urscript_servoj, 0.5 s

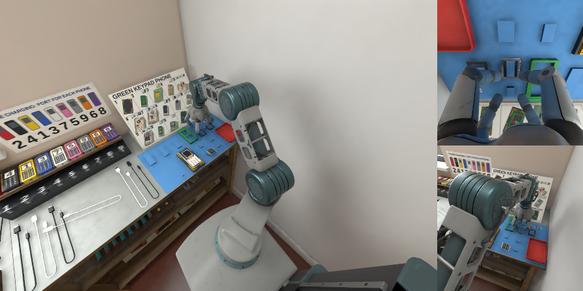R joints 69 -65 40 74 -4 56 -55, 634 -174 45, 17 3 -99, 57 81 12, 53, tips 0 -36 158, 36 0 158, 0 36 157, -36 0 158. Torso joints 480. Base. Camera 4 119 667, 54 -37 -76, -57 -82 0
servoj([1.2034, -1.1363, 0.6961, 1.2982, -0.0686, 0.9785, -0.9540])
rq_move(171)
set_thumb([0.000, -0.036, 0.158])
set_index([0.036, 0.000, 0.158])
set_middle([0.000, 0.036, 0.157])
set_ring([-0.036, 0.000, 0.158])
set_torso([0.480])
set_base([0.000, 0.000, 0.0000])

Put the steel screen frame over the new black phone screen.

servoj([1.2058, -1.1394, 0.7139, 1.3092, -0.0650, 0.9496, -0.9580])
set_index([0.036, 0.000, 0.157])
set_base([0.000, 0.000, 0.0001])
